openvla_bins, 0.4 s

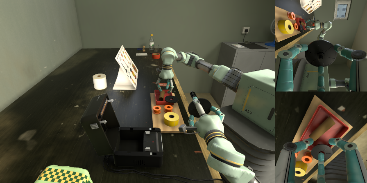R 189 -14 1130, 1 89 46, 100 -3 4, 49, tips 0 -33 147, 28 16 147, -28 16 147. L 244 69 649, 4 -48 88, -51 -76 -39, 80, tips 0 47 146, 42 -25 146, -42 -25 146. Base. Camera 1456, -1 -88 -48

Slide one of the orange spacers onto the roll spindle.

129 145 92 128 64 95 89 128 128 128 129 128 128 128 128 128 128 128 128 128 128 128 117 128 128 128 128 128 128 128 128 128 128 128 128
